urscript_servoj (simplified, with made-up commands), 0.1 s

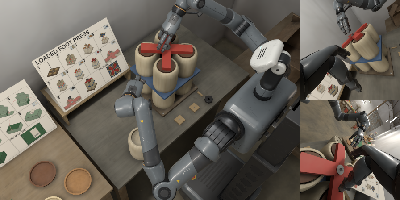R joints 70 43 -28 100 103 -87 -42, 547 -6 391, 23 15 -96, -30 95 8, 96, tips 17 -13 122, 29 106 123, 6 107 124, -13 40 67. L joints 4 55 26 132 99 -80 -20, 466 259 317, 23 -27 -94, -50 79 -35, 96, tips 17 13 122, 29 -106 123, 6 -107 124, -13 -40 66. Torso joints 574. Base. Camera -72 740 1399, 37 -38 -84, -72 -70 0
right: servoj([1.2222, 0.7470, -0.4915, 1.7479, 1.7951, -1.5240, -0.7366])
right: rq_move(0)
right: set_thumb([0.017, -0.013, 0.122])
right: set_index([0.029, 0.106, 0.123])
right: set_middle([0.006, 0.107, 0.124])
right: set_ring([-0.013, 0.040, 0.067])
left: servoj([0.0724, 0.9623, 0.4581, 2.3086, 1.7211, -1.3876, -0.3426])
left: rq_move(0)
left: set_thumb([0.017, 0.013, 0.122])
left: set_index([0.029, -0.106, 0.123])
left: set_middle([0.006, -0.107, 0.124])
left: set_ring([-0.013, -0.040, 0.066])
set_torso([0.574])
set_base([0.000, 0.000, 0.0000])

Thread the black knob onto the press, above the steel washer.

right: servoj([1.2087, 0.7653, -0.4754, 1.7598, 1.8077, -1.5329, -0.7422])
right: set_thumb([0.017, -0.006, 0.124])
right: set_index([0.029, 0.104, 0.124])
right: set_middle([0.006, 0.105, 0.124])
right: set_ring([-0.013, 0.040, 0.066])
left: servoj([0.0728, 0.9628, 0.4577, 2.3103, 1.7203, -1.3871, -0.3411])
set_base([0.000, 0.000, 0.0001])
